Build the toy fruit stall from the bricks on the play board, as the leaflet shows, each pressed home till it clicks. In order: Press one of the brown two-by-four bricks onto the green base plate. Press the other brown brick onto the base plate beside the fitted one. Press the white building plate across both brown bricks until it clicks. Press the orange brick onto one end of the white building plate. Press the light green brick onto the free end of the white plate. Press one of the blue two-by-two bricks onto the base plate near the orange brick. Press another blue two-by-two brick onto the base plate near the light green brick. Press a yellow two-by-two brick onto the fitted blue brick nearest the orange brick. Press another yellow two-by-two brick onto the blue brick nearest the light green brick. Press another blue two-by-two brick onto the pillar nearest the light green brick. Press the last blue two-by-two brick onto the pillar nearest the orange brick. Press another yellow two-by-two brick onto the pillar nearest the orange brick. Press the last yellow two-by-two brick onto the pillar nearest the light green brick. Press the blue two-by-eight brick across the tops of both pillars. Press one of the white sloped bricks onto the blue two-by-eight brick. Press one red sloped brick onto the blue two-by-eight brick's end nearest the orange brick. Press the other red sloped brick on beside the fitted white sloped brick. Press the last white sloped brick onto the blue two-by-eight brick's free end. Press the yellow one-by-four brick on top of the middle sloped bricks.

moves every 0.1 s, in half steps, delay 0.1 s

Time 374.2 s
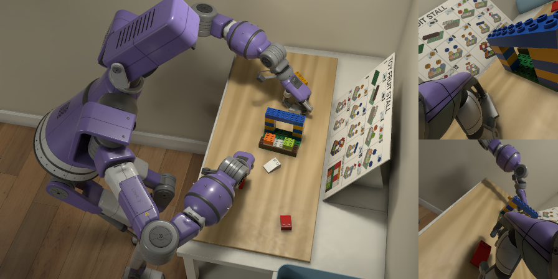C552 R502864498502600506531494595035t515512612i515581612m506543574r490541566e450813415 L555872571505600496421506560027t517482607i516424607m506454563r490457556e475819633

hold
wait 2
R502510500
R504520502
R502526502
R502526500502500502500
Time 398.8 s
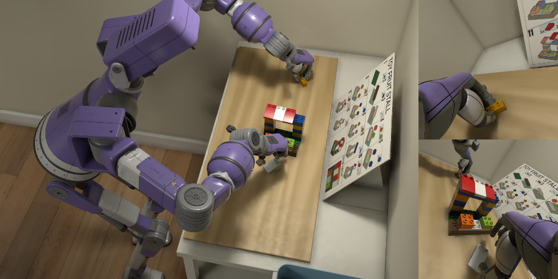C552 R529861512505600504586494551038t515511614i515584615m506544574r490540566e473799431 L562867606500600500411500454010t515466624i525442626m506440625r490457555e481790632

R500522498
hold
hold
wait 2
R502508500
R502518500498502500500
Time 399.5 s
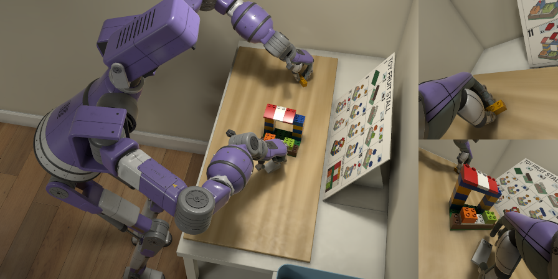C552 R529865511505600504586494550038t515511614i515584615m506544574r490540566e473802431 L562867606500600500411500454010t515466624i525442626m506440625r490457555e480790632

R502524500
R500526502500502500500
R500522502
R500514500
R500508500
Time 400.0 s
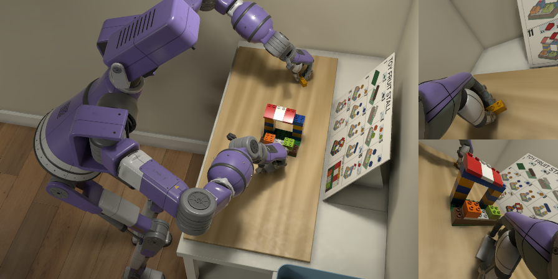C552 R529871511505600503587494549038t515511614i515584615m506544574r490540566e473806432 L562867606500600500411500454010t515466624i525442626m506440625r490457555e480790632

hold
hold
R500510498t501505493i500494493
R500514498t502511493i501489493
R502512500t502512494i501488494
Rt502510498i501497500 Lt505472488i496517493m500511495
